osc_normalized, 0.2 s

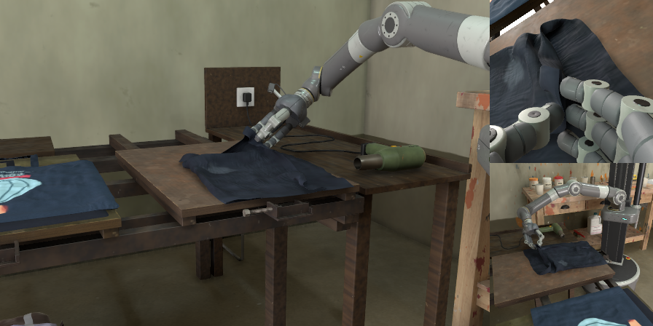R 693 -403 57, 56 60 -57, 38 -80 -46, 0, tips 0 -19 174, 30 -3 175, 0 4 178, -30 -3 175. Camera 336 964 302, 28 -94 -22, -96 -28 0

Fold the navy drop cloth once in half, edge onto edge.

[0.005, -0.059, 0.024, 0.010, 0.017, -0.042, 1.00, 0.000, 0.000, 0.000, 0.000, 0.000, 0.000, 0.000, 0.000, 0.000, 0.000, 0.000, 0.000]
